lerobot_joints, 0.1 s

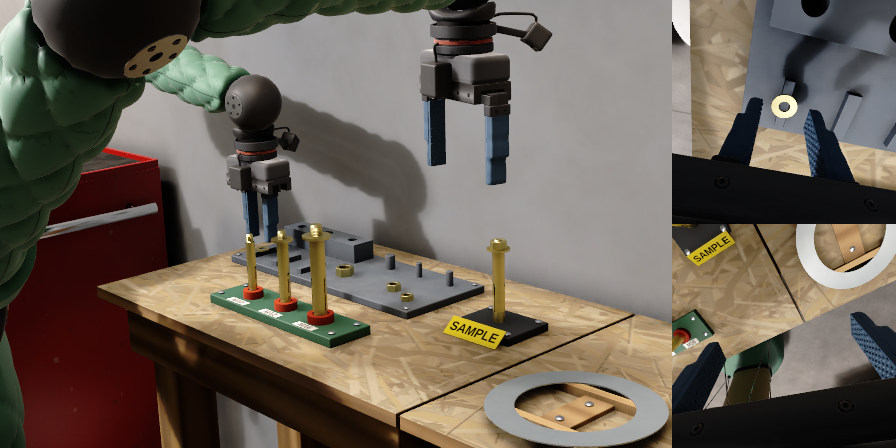R joints -12 127 27 111 127 -86 33, 620 -418 249, 0 0 -100, 0 -100 0, 110. L joints 125 48 -118 125 108 -77 84, 611 180 38, 0 0 -100, 25 -97 0, 38. Torso joints 510. Camera -20 -1440 506, 41 87 -26, 90 -44 -5
{"right_j1.pos": -12.5, "right_j2.pos": 127.0, "right_j3.pos": 27.1, "right_j4.pos": 111.3, "right_j5.pos": 127.3, "right_j6.pos": -86.2, "right_j7.pos": 33.0, "right_grip.pos": 100, "left_j1.pos": 125.0, "left_j2.pos": 48.3, "left_j3.pos": -118.3, "left_j4.pos": 125.2, "left_j5.pos": 108.0, "left_j6.pos": -76.6, "left_j7.pos": 83.7, "left_grip.pos": 34, "t1.pos": 509.9}

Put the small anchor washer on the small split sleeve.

{"right_j1.pos": -12.5, "right_j2.pos": 127.0, "right_j3.pos": 27.1, "right_j4.pos": 111.2, "right_j5.pos": 127.3, "right_j6.pos": -86.2, "right_j7.pos": 33.0, "right_grip.pos": 100, "left_j1.pos": 124.8, "left_j2.pos": 48.3, "left_j3.pos": -118.3, "left_j4.pos": 125.3, "left_j5.pos": 107.7, "left_j6.pos": -76.5, "left_j7.pos": 83.8, "left_grip.pos": 34, "t1.pos": 509.7}
